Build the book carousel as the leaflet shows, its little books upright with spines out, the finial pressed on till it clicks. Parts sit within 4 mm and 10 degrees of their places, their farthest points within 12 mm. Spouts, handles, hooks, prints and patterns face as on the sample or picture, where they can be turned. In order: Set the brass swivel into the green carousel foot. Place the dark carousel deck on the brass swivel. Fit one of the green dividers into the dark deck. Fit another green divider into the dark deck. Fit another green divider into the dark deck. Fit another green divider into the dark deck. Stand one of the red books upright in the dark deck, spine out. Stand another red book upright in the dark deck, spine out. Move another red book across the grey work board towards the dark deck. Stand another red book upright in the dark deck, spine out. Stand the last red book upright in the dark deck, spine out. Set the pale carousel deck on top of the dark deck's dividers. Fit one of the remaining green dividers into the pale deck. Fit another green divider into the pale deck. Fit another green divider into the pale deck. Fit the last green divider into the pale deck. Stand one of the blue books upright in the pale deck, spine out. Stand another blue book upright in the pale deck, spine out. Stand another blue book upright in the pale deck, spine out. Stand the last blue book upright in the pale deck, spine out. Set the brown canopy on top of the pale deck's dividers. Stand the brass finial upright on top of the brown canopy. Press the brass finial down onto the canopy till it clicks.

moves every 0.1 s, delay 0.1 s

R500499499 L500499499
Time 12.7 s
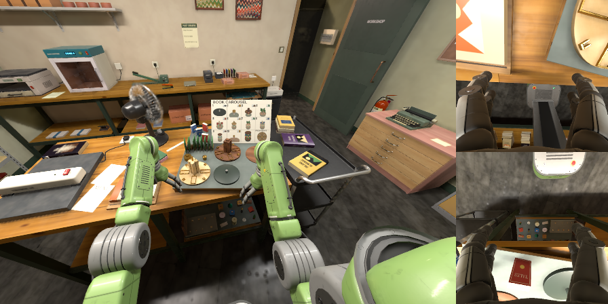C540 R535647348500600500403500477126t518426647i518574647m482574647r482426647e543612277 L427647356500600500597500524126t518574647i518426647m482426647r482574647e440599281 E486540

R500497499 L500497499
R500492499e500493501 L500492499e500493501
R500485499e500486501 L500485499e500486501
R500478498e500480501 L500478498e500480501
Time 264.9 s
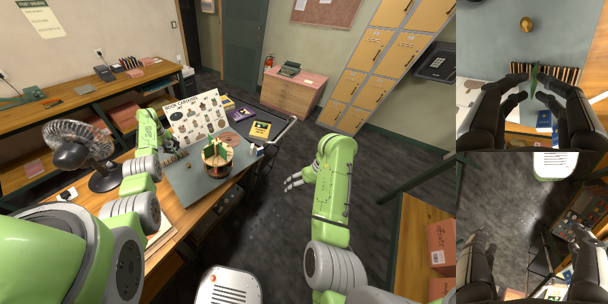C548 R581644326500600500402500518126t518426647i518574647m482574647r482426647e559608256 L420665402517598513423521440012t519514646i518486646m482486646r482514647e433603320 E510548

hold
hold
L501499499500500501500
hold
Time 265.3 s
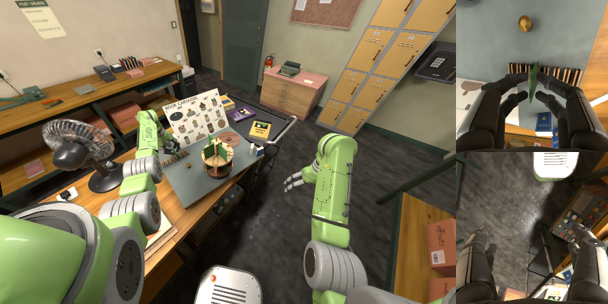C548 R581644326500600500402500518126t518426647i518574647m482574647r482426647e559608256 L420666402517598513423521440012t519514647i518486646m482486646r482514647e433603320 E510548

hold
L500499498t500497500i500502500m500502500r500497500
Lt500495500i500504500m500504500r500495500
L500499499500500499500m500504500
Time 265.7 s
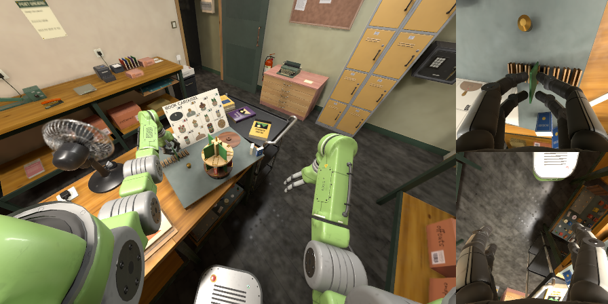C548 R581644326500600500402500518126t518426647i518574647m482574647r482426647e559608256 L420666402516598513423521440010t519513647i518487646m482487646r482513647e433603320 E510548

L500499499t500495500i500504500m500504500r500495500
Lt500495500i500504500m500505500r500495500
Lt500495500i500504500r500495500
Lt500498499i500503499m500504499r500497499
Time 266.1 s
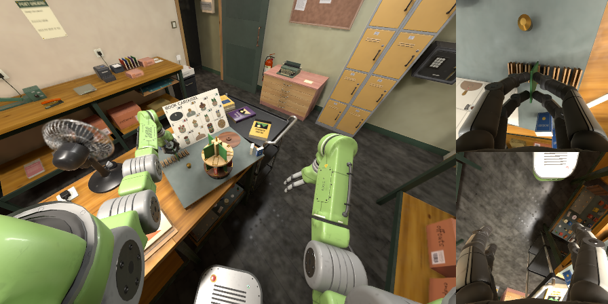C548 R581644326500600500402500518126t518426647i518574647m482574647r482426647e559608256 L420666403517598513423522440001t519507647i518490647m482490647r482508647e432603320 E510548

L501498498t500494496i500510495m500510495r500491495
L501492498t500490495i500516492m500516492r500485492
L501485498t500489494i500516492m500516491r500484491
L501479498t500490495i500515493m500515492r500485492
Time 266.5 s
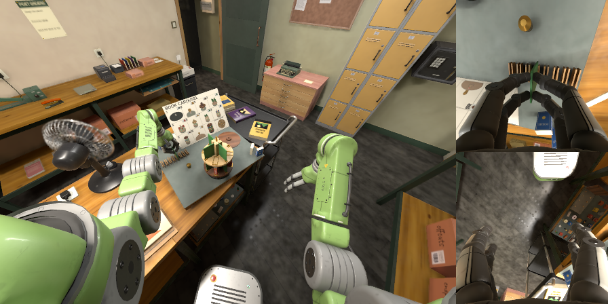C548 R581644326500600500402500518126t518426647i518574647m482574647r482426647e559608256 L420664402517598513423521440000t519507646i518492646m482492646r482507646e433602320 E510548

L502476499
L505469499501495500500m500515493r500486493
L509462500501489500500e506492498
L514456501502483499500
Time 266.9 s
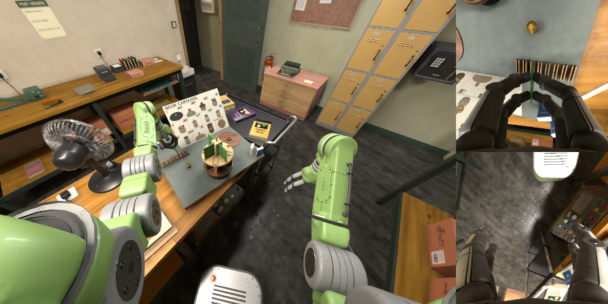C548 R581644326500600500402500518126t518426647i518574647m482574647r482426647e559608256 L421653403516598515426522436000t519507646i518492646m482492646r482507646e433601320 E510548

L518453503502479499500
L520452503502477500500
L520452503501478500500
L518457502501482499500
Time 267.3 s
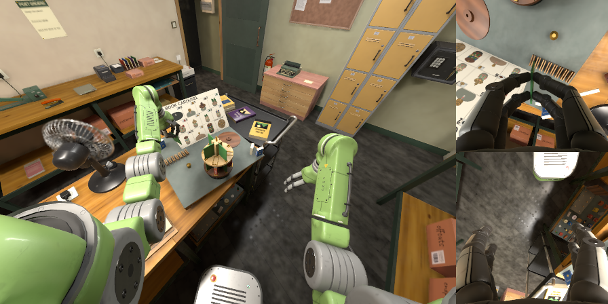C548 R581644326500600500402500518126t518426647i518574647m482574647r482426647e559608256 L429631405510597523452525416000t519507646i518492646m482492646r482507646e439597319 E510548

L515463502501487500500
L512473501501492500500
L508481500
L504490500
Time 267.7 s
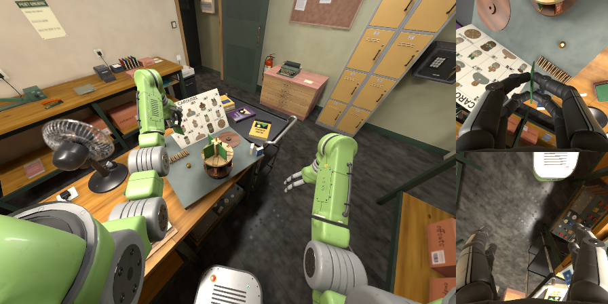C548 R581644326500600500402500518126t518426647i518574647m482574647r482426647e559608256 L434619406507596525464526410000t519507646i518492646m482492646r482507646e442592321 E510548

L501496499
hold
hold
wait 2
B501498501
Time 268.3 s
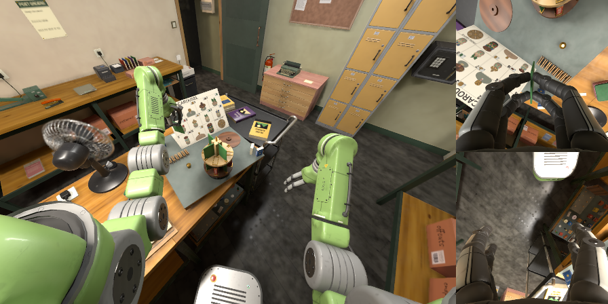C548 R581644326500600500402500518126t518426647i518574647m482574647r482426647e559608256 L435619406507596525464526410000t519507646i518492646m482492646r482507646e442591321 E510548

B503494504
B505489507
B507484511
B509479513
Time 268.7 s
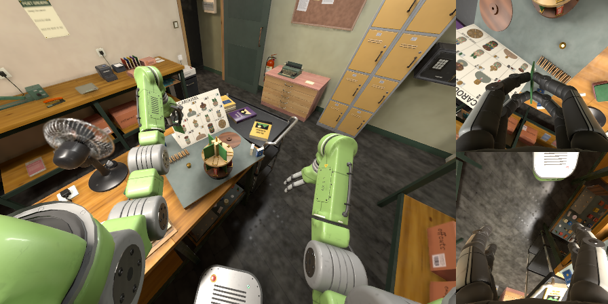C548 R581644326500600500402500518126t518426647i518574647m482574647r482426647e560608257 L435619406508596525464526410000t519507646i518492646m482492646r482507646e443591322 E510548

B511475516
B512471519
B514467522
B516463524
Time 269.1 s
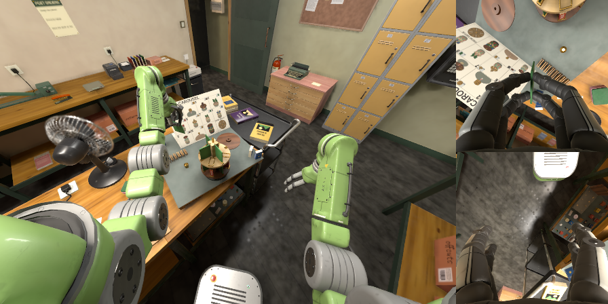C548 R581644326500600500402500518126t518426647i518574647m482574647r482426647e559608256 L435619406507596525464526410000t519507646i518492646m482492646r482507646e442591321 E510548

B519460526
L502499499 B520456529
B522452531
B523449534
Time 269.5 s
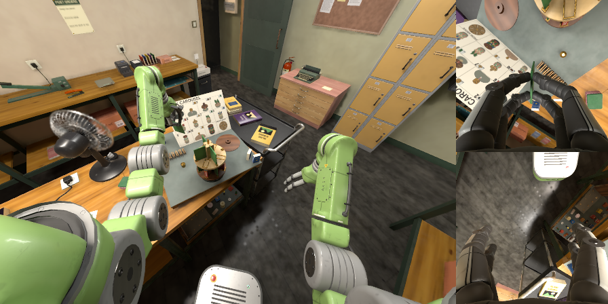C548 R581644326500600500402500518126t518426647i518574647m482574647r482426647e557608255 L435619407508596525464526410000t519507646i518492646m482492646r482507646e441591322 E510548

B525446535
B526443537
B528440539
B529439541
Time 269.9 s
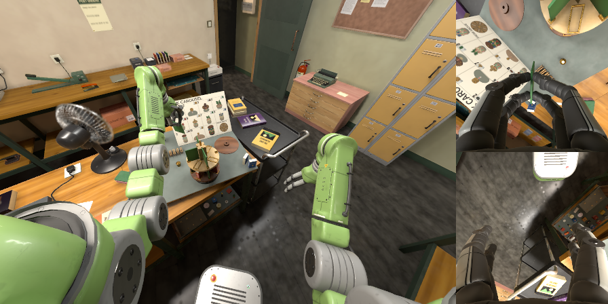C548 R581644326500600500402500518126t518426647i518574647m482574647r482426647e559608257 L435619407507596525464526410000t519507646i518492646m482492646r482507646e442591322 E510548

B530436542
B530435543
B531434544
B532433544
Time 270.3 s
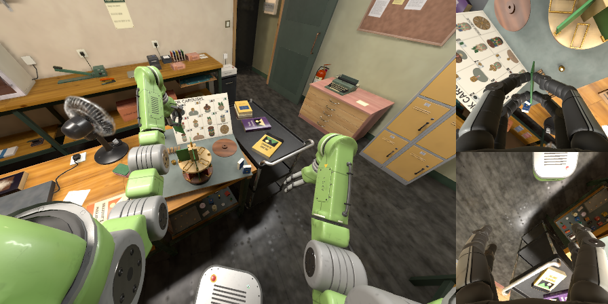C548 R581644326500600500402500518126t518426647i518574647m482574647r482426647e559608257 L435619407507596525464526410000t519507646i518492646m482492646r482507646e442591322 E510548

B532431545
B532430546
B533431546
B533431546
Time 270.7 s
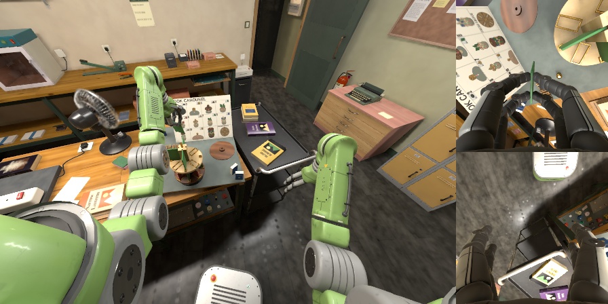C548 R581644326500600500402500518126t518426647i518574647m482574647r482426647e559608257 L435619407507596525464526410000t519507646i518492646m482492646r482507646e442591322 E510548

B533431545
B532431545
B532433544
B531435544
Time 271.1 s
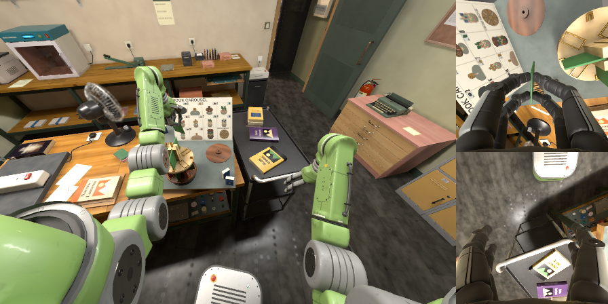C548 R581645326500600500402500518126t518426647i518574647m482574647r482426647e555608255 L435619406507596525464526410000t519507646i518492646m482492646r482507646e439591322 E510548

B530436542
Li500515493m500514494 B529437541
B528439540
B527442539
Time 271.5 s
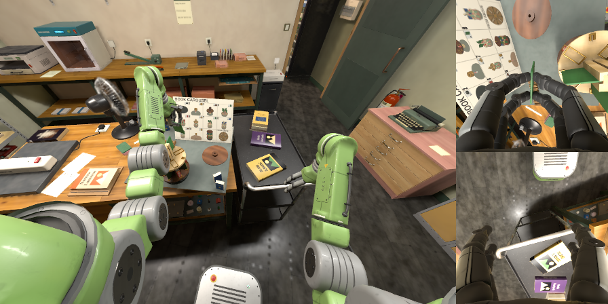C548 R581644326500600500402500518126t518426647i518574647m482574647r482426647e556608255 L435619406507596525464526410000t519507646i518492646m482492646r482507646e440591322 E510548

B525445536
B524448534
B523451532
B521453531
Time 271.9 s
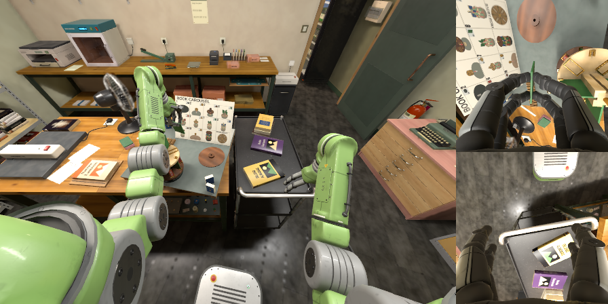C548 R580645326500600500402500518126t518426647i518574647m482574647r482426647e556608255 L434618406507596525464526410000t519507646i518492646m482492646r482507646e439591321 E510548

B519457528
B517461526
B516465523
B514469520
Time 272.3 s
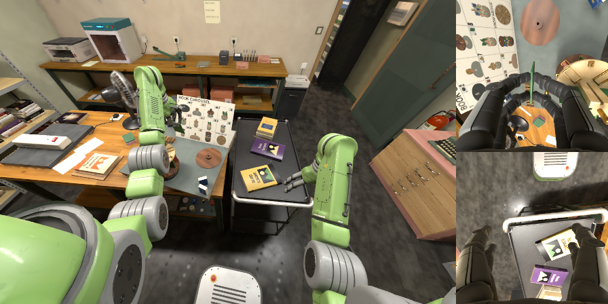C548 R580645326500600500402500518126t518426647i518574647m482574647r482426647e558608256 L434618406507596525464526410000t519507646i518492646m482492646r482507646e441591321 E510548

B512473517
B510478515
B508482512
B506486509
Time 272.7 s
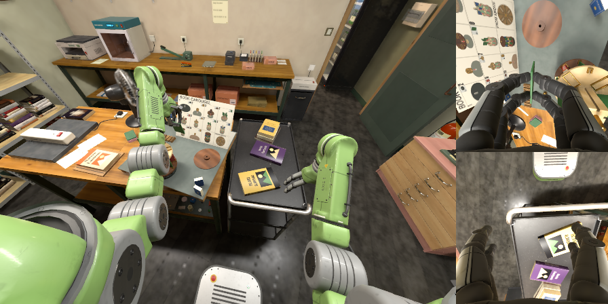C548 R580645326500600500402500518126t518426647i518574647m482574647r482426647e558608256 L434618406507597525464526410000t519507646i518492646m482492646r482507646e441591321 E510548

B504491506
B502496503
hold
hold
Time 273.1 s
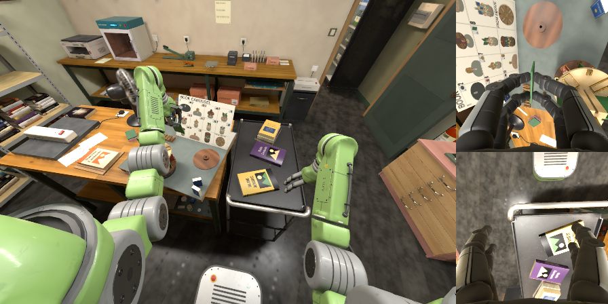C548 R580645325499600500402500518126t518426647i518574647m482574647r482426647e558608256 L434618406507596525464526410000t519507646i518492646m482492646r482507646e441591321 E510548

L496499489499500500500
L494500479497500500500
L491502468494499499500
L488504459492499499500e494499480
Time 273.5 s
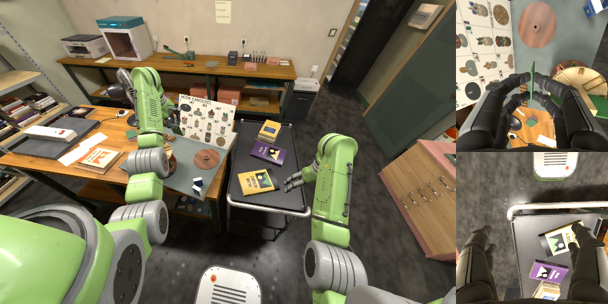C548 R581644326500600500402500518126t518426647i518574647m482574647r482426647e559608256 L433619401508597523464524410000t519507646i518492646m482492646r482507646e442592319 E510548

L481506456491499499500e493489476
L476506459490500499500e491481477
L475506466491500499500e491481483
L477507474493499499500e491487489
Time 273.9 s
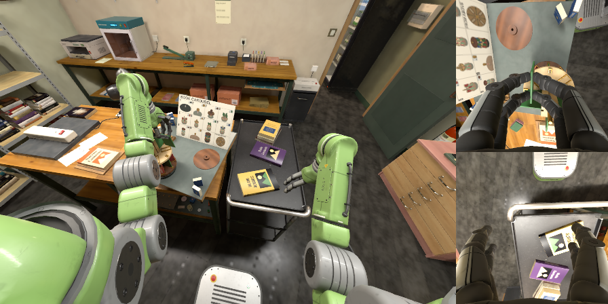C548 R581644326500600500402500518126t518426647i518574647m482574647r482426647e559608257 L424622384509599511465513407000t519507646i518492646m482492646r482507646e438590309 E510548

L483507483
L491506491498500500500
L497506495
L500506497
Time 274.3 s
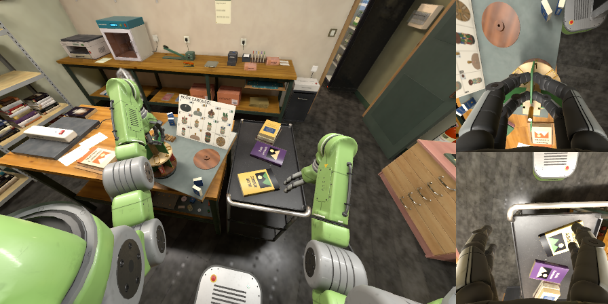C548 R581644326500600500402500518126t518426647i518574647m482574647r482426647e559608257 L418625378510599506466509406000t519507646i518492646m482492646r482507646e436587305 E510548

L501503498
hold
hold
hold
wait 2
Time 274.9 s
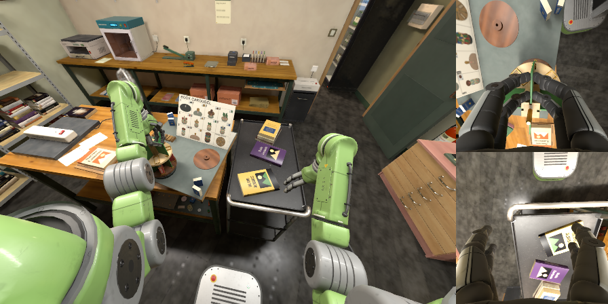C548 R581644326500600500402500518126t518426647i518574647m482574647r482426647e559608256 L418626378510599506466509406000t519507646i518492646m482492646r482507646e436588305 E510548

L501499499499500500500
L500500500498500500500
hold
L498499500
